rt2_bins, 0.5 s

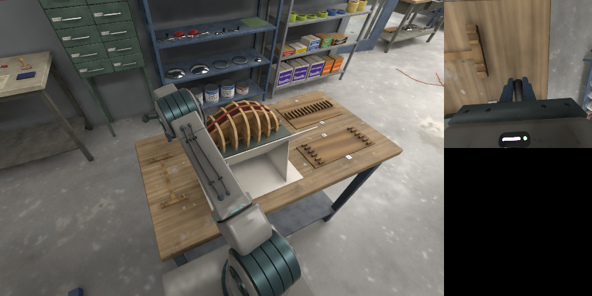R 750 61 907, 13 8 -99, 99 0 13, 18. Base. Camera -4 118 1610, 62 -28 -74, -41 -91 0

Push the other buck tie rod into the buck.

0 128 72 128 129 152 128 254 128 128 128
